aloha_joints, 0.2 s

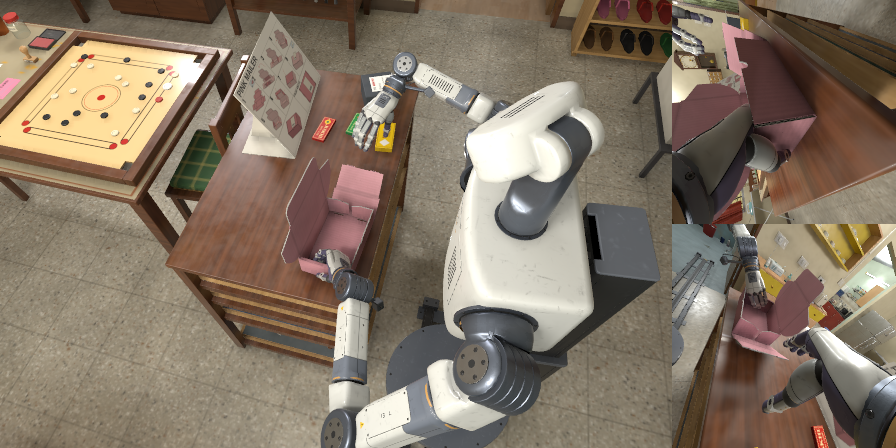R joints -26 51 43 92 109 -91 -78, 343 -498 970, 15 26 -96, 49 82 30, 94, tips 15 -7 124, 21 102 126, 4 101 125, -13 101 122, -28 101 104. L joints 40 20 -86 105 6 -48 -14, 437 -101 840, 68 -2 -73, 10 99 6, 5, tips 9 -37 123, 20 -56 125, 4 -58 124, -13 -57 121, -27 -62 109. Torso joints 770. Base. Camera 229 424 1965, 15 -52 -84, -98 -18 -7
[0.692, 0.344, -1.499, 1.832, 0.111, -0.830, -0.243, 0.05, 0.009, -0.037, 0.123, 0.020, -0.056, 0.125, 0.004, -0.058, 0.124, -0.013, -0.057, 0.121, -0.027, -0.062, 0.109, -0.455, 0.893, 0.745, 1.604, 1.906, -1.581, -1.360, 0.97, 0.015, -0.007, 0.124, 0.021, 0.102, 0.126, 0.004, 0.101, 0.125, -0.013, 0.101, 0.122, -0.028, 0.101, 0.104, 0.770, 0.000, 0.000, 0.000]

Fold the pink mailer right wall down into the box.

[0.691, 0.341, -1.502, 1.818, 0.110, -0.826, -0.244, 0.00, 0.013, -0.056, 0.116, 0.020, -0.048, 0.122, 0.005, -0.054, 0.122, -0.012, -0.054, 0.119, -0.027, -0.062, 0.109, -0.370, 0.889, 0.615, 1.439, 1.920, -1.633, -1.555, 0.87, 0.015, -0.002, 0.124, 0.021, 0.099, 0.125, 0.004, 0.098, 0.125, -0.013, 0.096, 0.122, -0.028, 0.098, 0.106, 0.769, 0.000, 0.000, 0.001]
